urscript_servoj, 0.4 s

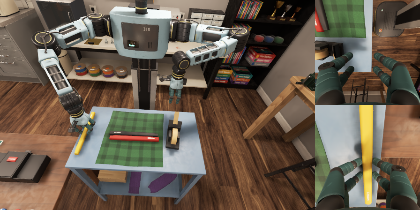R joints 83 47 -110 86 -94 65 -50, 503 -257 20, 0 0 -100, 2 -100 0, 17, tips 19 -17 129, 19 16 130, -19 17 130, -19 -16 130. L joints 108 67 -116 138 -92 79 -111, 331 208 152, 0 0 -100, -100 1 0, 45, tips 19 21 131, 19 -40 131, -19 -40 131, -19 21 131. Torso joints 757. Base. Camera 921 107 696, -69 2 -73, -4 100 6
servoj([1.4531, 0.8156, -1.9159, 1.5094, -1.6337, 1.1323, -0.8692]) # right
rq_move(217) # right
set_thumb([0.019, -0.017, 0.129]) # right
set_index([0.019, 0.016, 0.130]) # right
set_middle([-0.019, 0.017, 0.130]) # right
set_ring([-0.019, -0.016, 0.130]) # right
servoj([1.8836, 1.1699, -2.0198, 2.4101, -1.6091, 1.3704, -1.9329]) # left
rq_move(152) # left
set_thumb([0.019, 0.021, 0.131]) # left
set_index([0.019, -0.040, 0.131]) # left
set_middle([-0.019, -0.040, 0.131]) # left
set_ring([-0.019, 0.021, 0.131]) # left
set_torso([0.757])
set_base([0.000, 0.000, 0.0000])

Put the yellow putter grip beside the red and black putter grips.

servoj([1.5483, 0.7955, -1.8649, 1.5850, -1.5937, 1.2563, -0.9901]) # right
rq_move(251) # right
set_thumb([0.019, -0.002, 0.123]) # right
set_index([0.019, -0.009, 0.117]) # right
set_middle([-0.019, -0.008, 0.118]) # right
set_ring([-0.019, 0.008, 0.118]) # right
servoj([1.8833, 1.1707, -2.0201, 2.4090, -1.6091, 1.3701, -1.9347]) # left
rq_move(153) # left
set_index([0.019, -0.041, 0.130]) # left
set_middle([-0.019, -0.041, 0.130]) # left
set_base([0.000, 0.000, -0.0001])
